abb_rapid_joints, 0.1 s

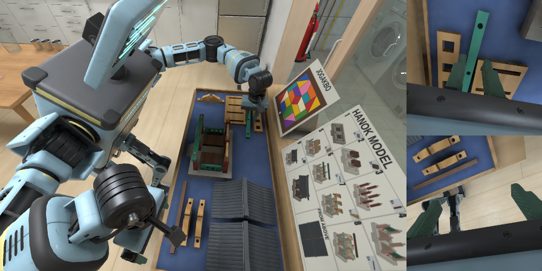R joints 148 73 -92 118 109 -107 49, 402 -362 1030, 0 0 -100, -1 -100 0, 110. L joints 125 37 -95 83 94 -88 -39, 592 231 878, 0 0 -100, -100 -9 0, 26. Torso joints 349. Base. Camera 549 -438 1506, -18 62 -76, 96 27 -1
T_ROB_R: MoveAbsJ [148.2,72.9,-91.5,118.3,109.2,-107.1,48.8], vmax, fine, tool0;
T_ROB_R: g_MoveTo 110.0;
T_ROB_L: MoveAbsJ [125.1,37.3,-95.0,83.2,93.5,-87.8,-39.0], vmax, fine, tool0;
T_ROB_L: g_MoveTo 25.9;
Set_torso [348.7];
Set_base [0.0,0.0,0.0];

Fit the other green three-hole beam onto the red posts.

T_ROB_R: MoveAbsJ [148.3,72.9,-91.5,118.3,109.3,-107.2,48.8], vmax, fine, tool0;
T_ROB_L: MoveAbsJ [123.9,37.4,-96.8,83.4,92.6,-84.9,-38.8], vmax, fine, tool0;
T_ROB_L: g_MoveTo 25.4;
Set_base [0.0,-0.2,0.0];
